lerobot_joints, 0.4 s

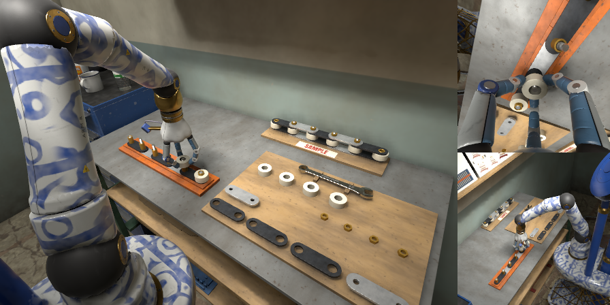R joints -53 20 -28 111 12 51 19, 420 203 65, 0 0 -100, 100 0 0, 34, tips 0 -23 146, 21 13 146, -22 14 146. Torso joints 474. Base. Camera 29 -343 542, 61 54 -58, 63 -78 -7
{"j1.pos": -53.3, "j2.pos": 19.8, "j3.pos": -28.5, "j4.pos": 111.4, "j5.pos": 12.1, "j6.pos": 51.3, "j7.pos": 18.7, "grip.pos": 24, "thumb_x.pos": 0.0, "thumb_y.pos": -23.4, "thumb_z.pos": 145.8, "index_x.pos": 21.4, "index_y.pos": 12.8, "index_z.pos": 146.0, "middle_x.pos": -22.3, "middle_y.pos": 13.9, "middle_z.pos": 146.4, "t1.pos": 473.7, "forward.pos": 0.0, "left.pos": 0.0, "turn_left.pos": 0.0}

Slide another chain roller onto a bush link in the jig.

{"j1.pos": -53.2, "j2.pos": 20.0, "j3.pos": -28.3, "j4.pos": 111.7, "j5.pos": 12.2, "j6.pos": 50.8, "j7.pos": 18.6, "grip.pos": 13, "thumb_x.pos": 0.0, "thumb_y.pos": 2.5, "thumb_z.pos": 132.7, "index_x.pos": -12.2, "index_y.pos": -4.6, "index_z.pos": 123.2, "middle_x.pos": 12.5, "middle_y.pos": -6.4, "middle_z.pos": 121.4, "t1.pos": 473.7, "forward.pos": 0.0, "left.pos": 0.1, "turn_left.pos": 0.0}
